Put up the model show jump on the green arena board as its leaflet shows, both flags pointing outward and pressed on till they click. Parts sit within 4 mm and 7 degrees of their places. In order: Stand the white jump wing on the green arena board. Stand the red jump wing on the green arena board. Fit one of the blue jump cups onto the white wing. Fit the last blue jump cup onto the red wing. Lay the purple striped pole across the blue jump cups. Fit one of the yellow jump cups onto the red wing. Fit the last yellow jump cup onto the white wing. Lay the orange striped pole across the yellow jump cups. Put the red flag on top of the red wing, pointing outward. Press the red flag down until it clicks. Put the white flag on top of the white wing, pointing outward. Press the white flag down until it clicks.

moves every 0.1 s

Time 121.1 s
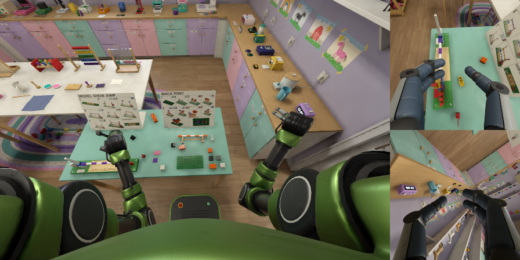C559 R610636357509554584414462534029t500476646i512522647m488522646e559657259 L367675333425566504510505599037t500528645i512473647m488473646e443658237 E498558

L485565517492497499500
L489573513489498497500
L492574510488499495500
L494571508488499495500
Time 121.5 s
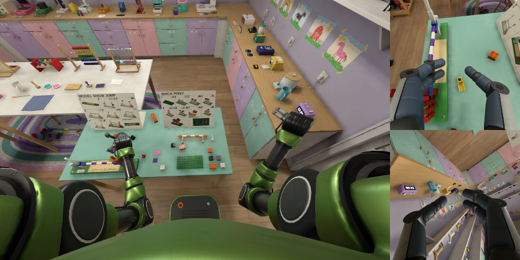C559 R610636357509554584414462533029t500476646i512522647m488522646e559657259 L363699339426567494507516598037t500528645i512473647m488473646e439658246 E498558

L495561505490500496500
L496549503492500497500
L498534501
L500520500
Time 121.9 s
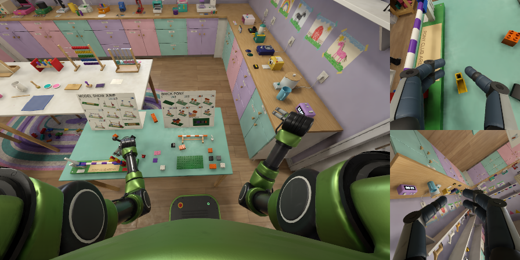C559 R610636356509554584414462534029t500476646i512522647m488522646e559657259 L361718340429569486507526596037t500528645i512473647m488473646e435657254 E498558

L500509499
hold
hold
hold
hold
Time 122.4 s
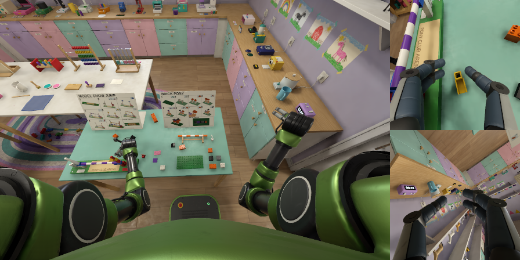C559 R610636357509554584414462534029t500476646i512522647m488522646e559657259 L361721340429569486507526596037t500528645i512473647m488473646e435657255 E498558

L501506499
L501512499
L501518500
L500518500
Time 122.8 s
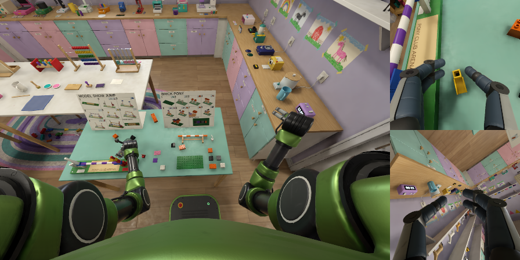C559 R610636357509554584414462534029t500476646i512522647m488522646e559657259 L362725341429569486507526596037t500528645i512473647m488473646e434657256 E498558

L500515500
L500510499
L500505499
L500502499
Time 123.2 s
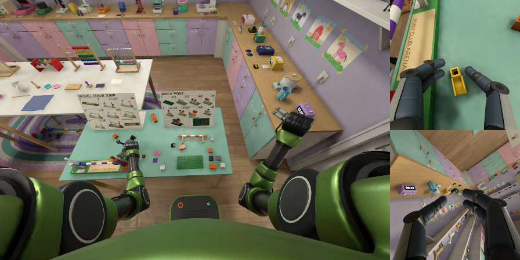C559 R610636357509554584414462534029t500476646i512522647m488522646e559657259 L362729340429569486507526596037t500528645i512473647m488473646e434656257 E498558

hold
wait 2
Lt500493501m500505501
hold
Lt500492500m500505501
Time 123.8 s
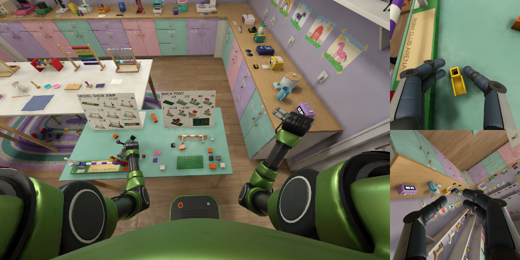C559 R610636357509554584414462534029t500476646i512522647m488522646e559657259 L362729341429569486507526596031t500523646i512473647m488476647e434656257 E498558

Lt500491499m500506500
Lm500506500
Lm500507500
Lm500507499
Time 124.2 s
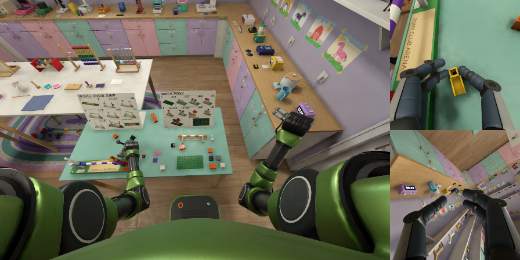C559 R610636357509554584414462534029t500476646i512522647m488522646e559657259 L362729341429569486507526596019t500514645i512473647m488483647e434656257 E498558

Lm500506499
Lm500508498
Lm500508498
Lt500498500m500508498
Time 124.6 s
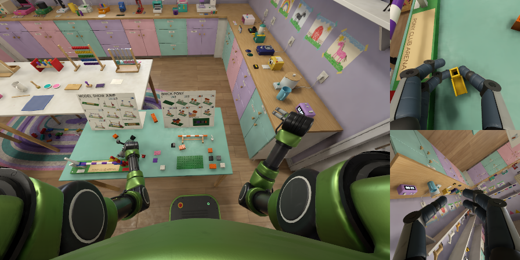C559 R610636357509554584414462534029t500476646i512522647m488522646e559657259 L362729341429569486507526596018t500515646i512473647m488486647e434656257 E498558

Lt500496500m500509497
Lt500495499m500510497
L500499499t500493498m500510496
L500496499
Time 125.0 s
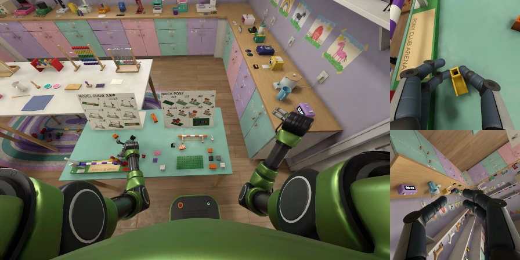C559 R610636357509554584414462534029t500476646i512522647m488522646e559657259 L362729341429569486507526596018t500515646i512473647m488487647e434656257 E498558

L500492499
L500485499
L500480499
L500481500
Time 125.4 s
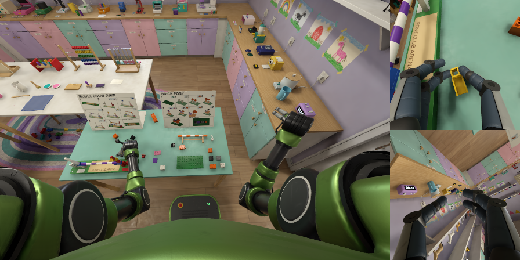C559 R610636357509554584414462534029t500476646i512522647m488522646e559657259 L362725340429569486507526596017t500515646i512473647m488487647e434657256 E498558

L500485499500499500500
hold
L500496499
hold
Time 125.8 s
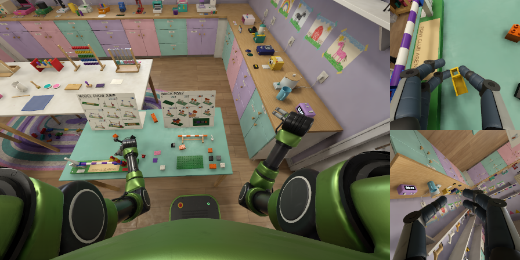C559 R610636357509554584414462534029t500476646i512522647m488522646e559657259 L362721340429569486506526596017t500515646i512473647m488487647e435657255 E498558

hold
L500491499
L499481499
L496465498
L492453496500501500500
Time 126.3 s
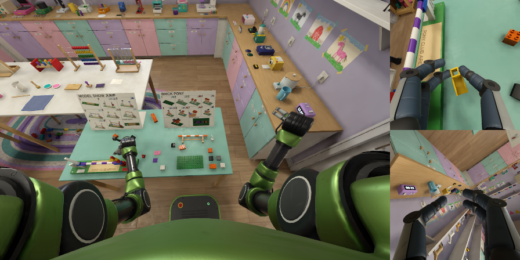C559 R610636357509554584414462534029t500476646i512522647m488522646e559657259 L361716340429569486506526596017t500515646i512473647m488487647e435657254 E498558

L480450490500503499500
L467456483500505499500
L453468476500508499500
L442477471500509499500
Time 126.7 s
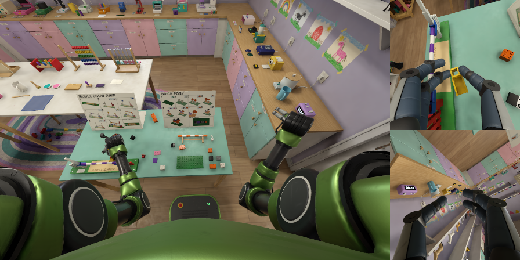C559 R610636357509554584414462533029t500476646i512522647m488522646e559657259 L351700336430570490512526596017t500515646i512473647m488487647e434657252 E498558

L438477469500510499500
L437472469500509499500
L441463470500509499500
L444457472500509500500
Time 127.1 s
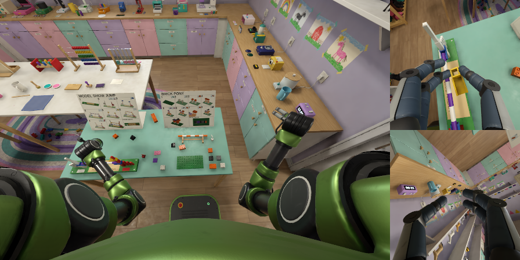C559 R610636357509554584414462533029t500476646i512522647m488522646e559657259 L330691326430572498524526594017t500515646i512473647m488487647e428656253 E498558

L448455474500508500500
L453461476500507500500
L463473481500505499500
L474487486499504499500
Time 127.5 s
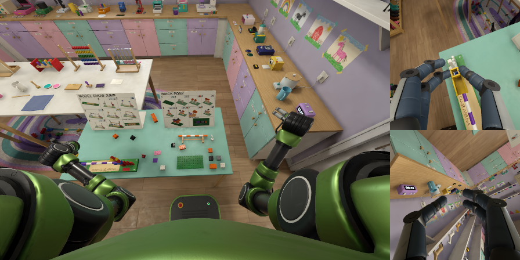C559 R610636357509554584414462533029t500476646i512522647m488522646e559657259 L313678318431572505532525591017t500515646i512473647m488487647e418654256 E498558

L486498492
L494504496500501500500
L499504498
hold
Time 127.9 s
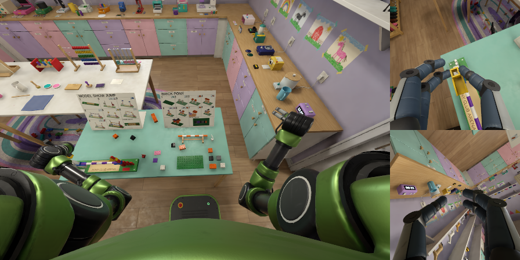C559 R610636357509554584414462534029t500476646i512522647m488522646e559657259 L309678316431572506534525590017t500515646i512473647m488487647e415653256 E498558

hold
L501500499
L501500499
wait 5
L501499499
hold
hold
L503499499
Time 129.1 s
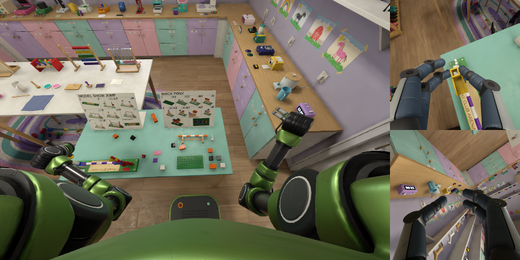C559 R610636357509554584414462534029t500476646i512522647m488522646e559657259 L309678316431572506534525591017t500515646i512473647m488487647e415653256 E498558

L505499499
L507499498500501500500
L507498498
hold
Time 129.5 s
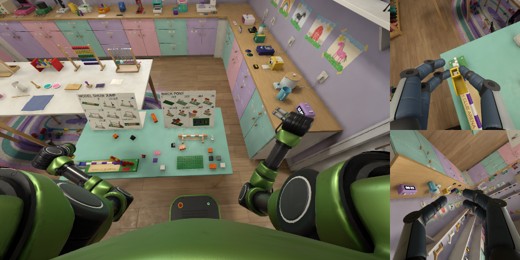C559 R610636357509554584414462534029t500476646i512522647m488522646e559657259 L311678316431572506535525590017t500515646i512473647m488487647e416654255 E498558

hold
hold
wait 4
L498500499
L494501499500500501500
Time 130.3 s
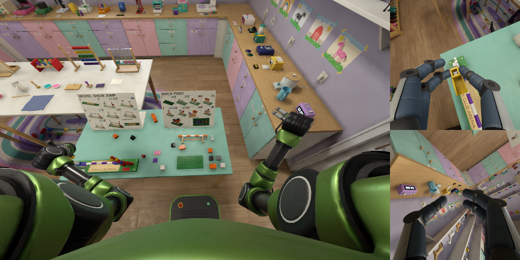C559 R610636357509554584414462534029t500476646i512522647m488522646e559657259 L311678316431572506535525590017t500515646i512473647m488487647e417654255 E498558

L489502500
L485502500500500502500
L485503499
L487503499
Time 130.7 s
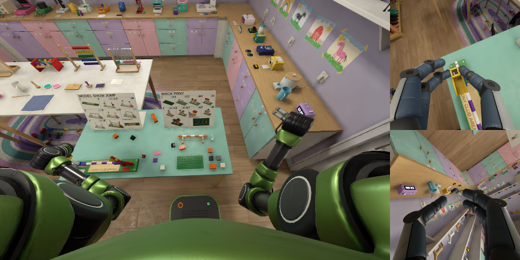C559 R610636357509554584414462533029t500476646i512522647m488522646e559657259 L306679316430571506534526590017t500515646i512473647m488487647e414653256 E498558

L492503499
L497504499
L500507499
L501509499
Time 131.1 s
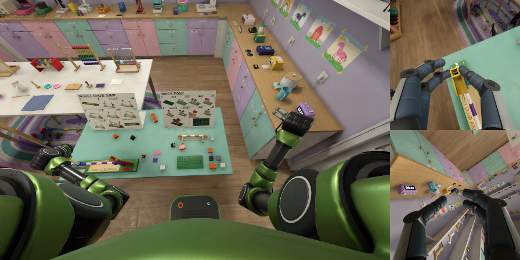C559 R610636357509554584414462533029t500476646i512522647m488522646e559657259 L304681316430571506534526590017t500515646i512473647m488487647e413652256 E498558

L501514499500499501500
L501519499
L502523499
L501524500500500501500
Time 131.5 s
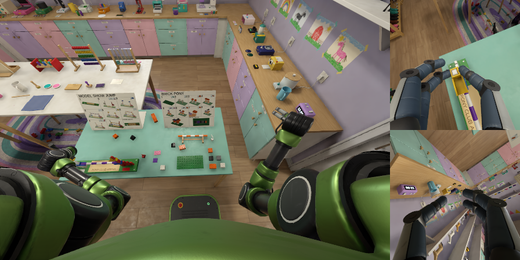C559 R610636357509554584414462534029t500476646i512522647m488522646e559657259 L305688316429571505533527590017t500515646i512473647m488487647e414653256 E498558

L502522499
L501518499
L501513499501500501500
L501509499
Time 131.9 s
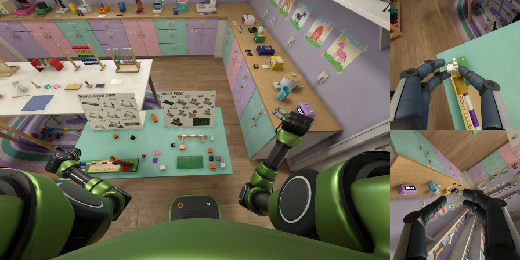C559 R610636357509554584414462533029t500476646i512522647m488522646e559657259 L305695316429570506533527590017t500515646i512473647m488487647e415653256 E498558

hold
hold
hold
Lt500499499m500501499
Lt500499500m500501500
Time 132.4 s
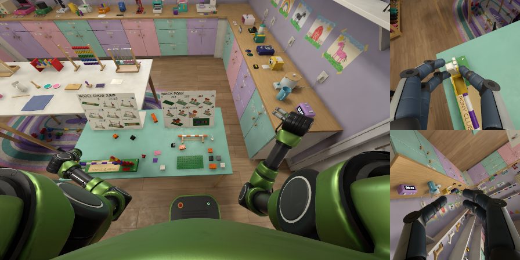C559 R610636357509554584414462534029t500476646i512522647m488522646e559657259 L305696316428570506533526591018t500515646i512473647m488487647e415653255 E498558

L502495499t500501500i500499500m500499500
L505489499t500502500i500497500m500499500
L511480499t500503500i500496500m500498500
L517473500499501501500t500504500i500495500m500496500
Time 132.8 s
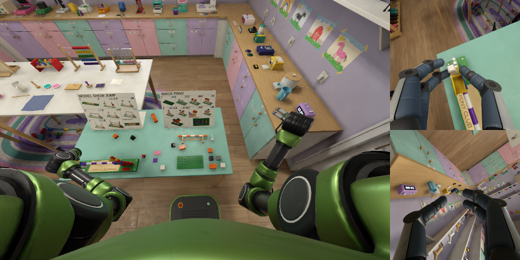C559 R610636357509554584414462534029t500476646i512522647m488522646e559657259 L306693316429570506533526591022t500517646i512471647m488485648e416653255 E498558

L523470504497505504500t500512499i500492500m500488499
L528472511494511508500t500510499i500495500
L534480523490520514500t500506499i500499500m500493499
L539488534486529520500i500503500
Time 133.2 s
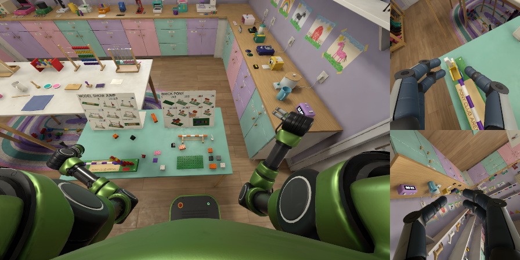C559 R610636357509554584414462534029t500476646i512522647m488522646e559657259 L315683320424564510541535584041t500528646i512465647m488474647e422655253 E498558

L545495542483536525500i500506500
L549500547481540528500i500507500
L553502548481542529500
L557502549482543529500
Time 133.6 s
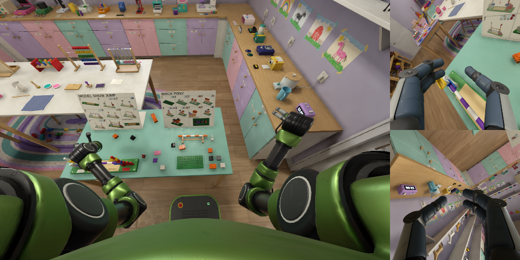C559 R610636357509554584414462534029t500476646i512522647m488522646e559657259 L331682336417543536556567550038t500528645i512472647m488474647e432657250 E498558

L560502547483544528500
L563504546484544528500
L566505543485543528500
L568507542485543528500
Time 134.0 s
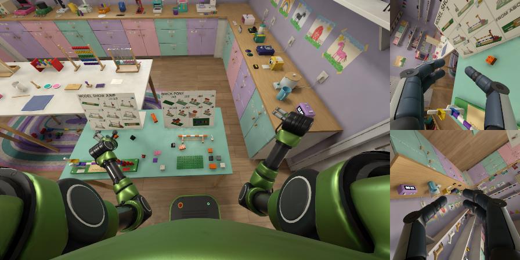C559 R610636357509554584414462534029t500476646i512522647m488522646e559657259 L354683354433527570543590506037t500528645i512473647m488474647e437658246 E498558

L570508538486543528500
L572509536487544528500
L574510532488544528500
L575511529488544528500
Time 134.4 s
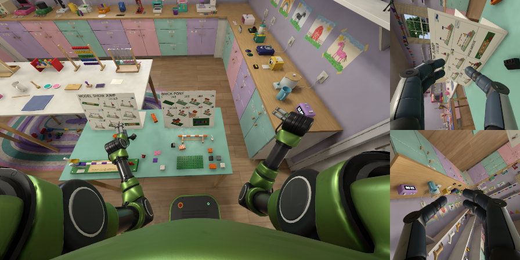C559 R610636357509554584414462534029t500476646i512522647m488522646e559657259 L380686368468523592504597477037t500528645i512473647m488474647e439658245 E498558

L575512524489543528500
L575513521490544528500
L574515517490544528500
L574515515491544529500
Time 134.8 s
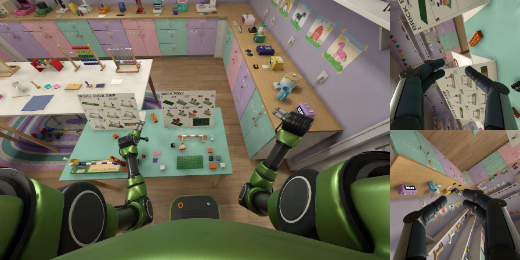C559 R610636357509554584414462534029t500476646i512522647m488522646e559657259 L407691376510532594458587475037t500528645i512473647m488474647e439658247 E498558

L573517512492544529500
L572517509493544529500
L569518505493545529500
L567517503494545530500
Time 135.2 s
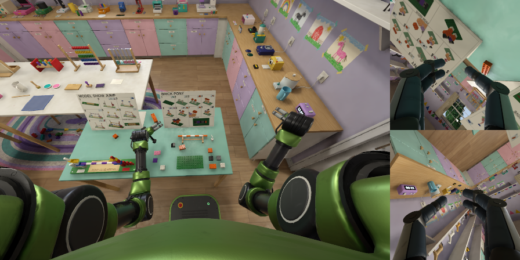C559 R610636357509554584414462534029t500476646i512522647m488522646e559657259 L434698379542550576423564501037t500528645i512473647m488474647e439657252 E498558

L565518501494545530500
L563517500495545531500
L560517498495545531500
L558517497496545531500
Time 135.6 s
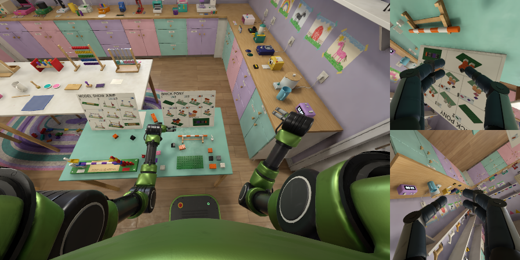C559 R610636357509554584414462534029t500476646i512522647m488522646e559657259 L456705379552572545416534543037t500528645i512473647m488474647e441656260 E498558

L555515496496545531500
L554514496497546531500
L551513497497546531500
L549513498497545531500
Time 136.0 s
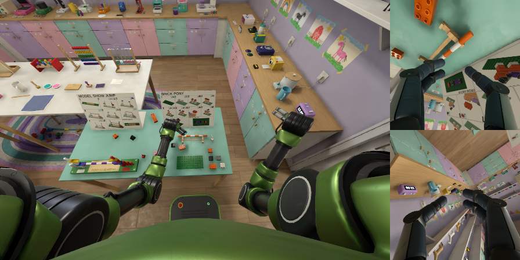C559 R610636356509554584414462534029t500476646i512522647m488522646e559657259 L475711377537592515444509582037t500528645i512473647m488474647e447653269 E498558

L545512498497542530500
L540513499498538528500
L530514499498531522500
L521515499498522515500
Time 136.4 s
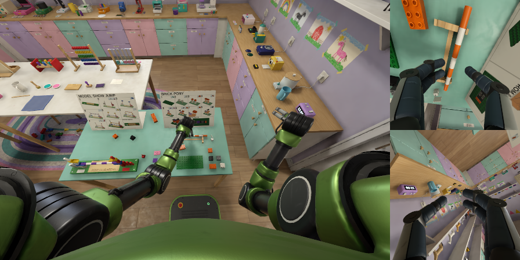C559 R610636356509554584414462534029t500476646i512522647m488522646e559657259 L489716377507600501487500599037t500528645i512473647m488474647e456649278 E498558

L511514499499512508500
L505512499
L500507499500502501500
hold
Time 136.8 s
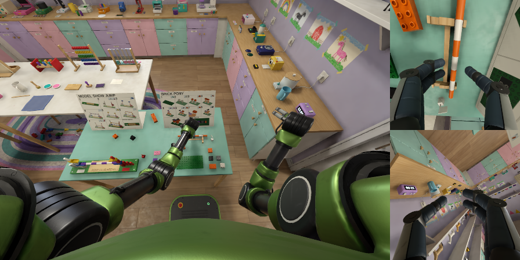C559 R610636356509554584414462534029t500476646i512522647m488522646e559657259 L492721377499600500498500600037t500528645i512473647m488474647e459647281 E498558

hold
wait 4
L498500499
hold
hold
